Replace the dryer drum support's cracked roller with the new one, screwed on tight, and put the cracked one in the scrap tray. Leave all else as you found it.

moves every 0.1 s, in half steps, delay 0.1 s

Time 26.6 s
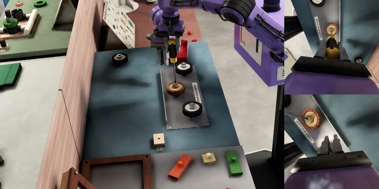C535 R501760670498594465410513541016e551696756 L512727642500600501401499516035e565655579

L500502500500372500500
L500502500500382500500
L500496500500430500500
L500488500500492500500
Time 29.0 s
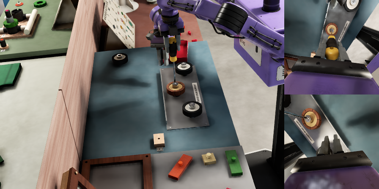C535 R501760670498594465410513541016e551696756 L512726642500600500600500507035e558662573

L500498500500640500500
L500500500500636500500
L502508499500610500500
L502514499500576500500
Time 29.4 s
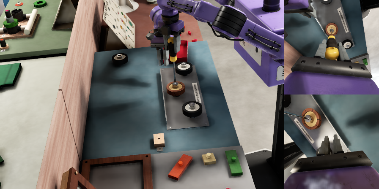C535 R501760670498594465410513541016e551696756 L511726642500600500573500432035e557664572

L502512499500528500500e498500501
L500506500500486500500
L500504500500438500500
L501502502500400500500
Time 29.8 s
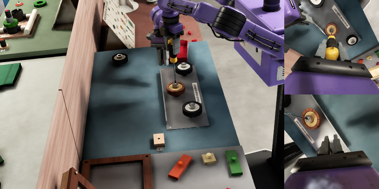C535 R501759670498594465410513541016e551696756 L512727642500600500562500421035e557665572

L500502500500376500500
L500502500500368500500
L500502500500366500500e506492506
L500502500500366500500
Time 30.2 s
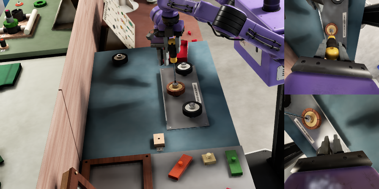C535 R501760670498594465410513541016e551696756 L512727642500600500598500479035e557664572

L500502500500366500500
L500502500500372500500
L500502500500410500500
L500502500500452500500
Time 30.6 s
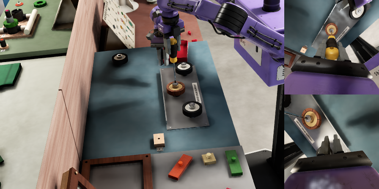C535 R501760670498594465410513541016e551696756 L512727642500600500584500554035e558663573

hold
hold
hold
L500502500500456500500e505494504
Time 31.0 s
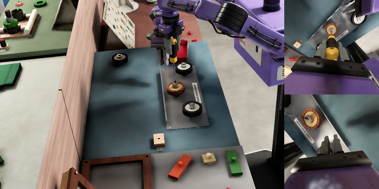C535 R501760670498594465410513541016e551696756 L512727642500600500577500563035e558662573

L500502500500412500500
L500502500500376500500
L500502500500370500500
L500502500500368500500e512486509
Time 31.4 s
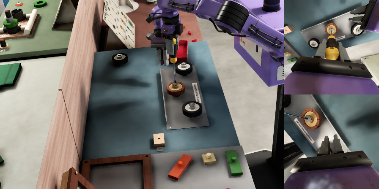C535 R501760670498594465410513541016e551696756 L512727642500600500538500592035e559661574

L500502500500368500500
L500502500500366500500
L501502502500368500500
L500502500500368500500
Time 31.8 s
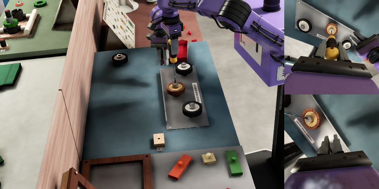C535 R501760670498594465410513541016e551696756 L512727642500600501461499592035e561659575

L500502500500368500500e516482516
L500502500500368500500
L498502501500368500500
L498502501500368500500
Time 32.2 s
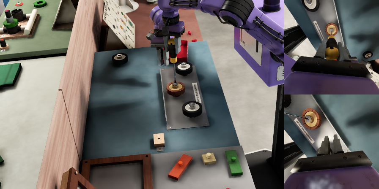C535 R501759670498594465410513541016e551696756 L512727642500600501408499538035e563656578

L498502501500368500500
L500502500500368500500e521484525
L500502500500378500500
L500496500500426500500
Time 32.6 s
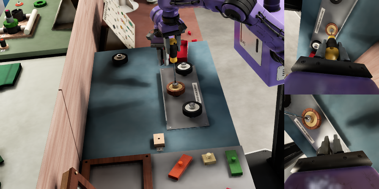C535 R501760670498594465410513541016e551696756 L512727642499600500408500462035e566654581

L500488500500490500500
L500488500500560500500
L500490500500604500500
L502496499500630500500
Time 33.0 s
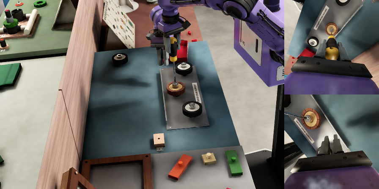C535 R501760670498594465410513541016e551696756 L512726642499600500409500459035e568653582

L500498500500638500500
L500500500500640500500e483514482
L500500500500638500500
L500498500500638500500
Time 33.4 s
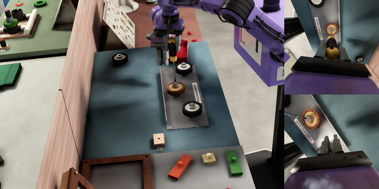C535 R501760670498594465410513541016e551696756 L512725642500600501407500538035e564656578

L502500499500640500500
L500498500500640500500
L500500500500640500500
L500498500500638500500e492510493
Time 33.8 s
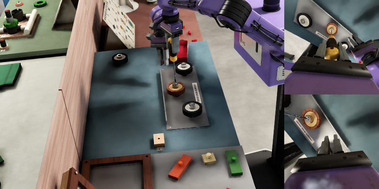C535 R501760670498594465410513541016e551696756 L512725642500600500465500594035e562658576

L500500500500640500500
L500498500500640500500
L500500500500640500500
L502500499502638499500
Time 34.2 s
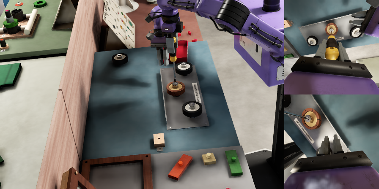C535 R501760670498594465410513541016e551696756 L512725642500600500546500589035e560660575

L501500497502640499500
L502498499502640499500e495506496
L500498500500640500500
L500498500500638500500
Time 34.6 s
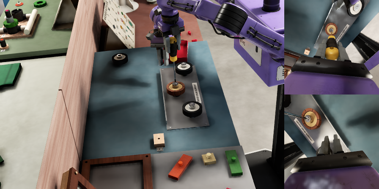C535 R501760670498594465410513541016e551696756 L512725642501600500597499526035e558663573

L500500500500640500500
L500500500500640500500
L502502499500634500500
L500506500500608500500
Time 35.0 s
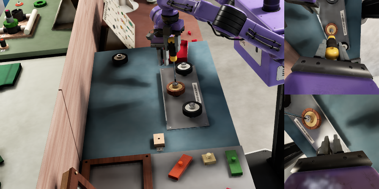C535 R501760670498594465410513541016e551696756 L512725642500600499584499446035e557664572

L500512500500576500500
L500512500500530500500
L500508500500488500500
L502504499500438500500e504494503
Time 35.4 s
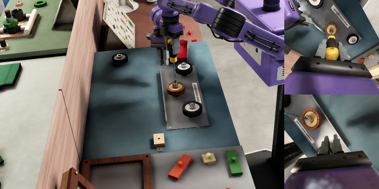C535 R501760670498594465410513541016e551696756 L512727642500600499556500417035e556665572

L500502500500400500500
L500502500500376500500
L500502500500374500500
L500502500500408500500
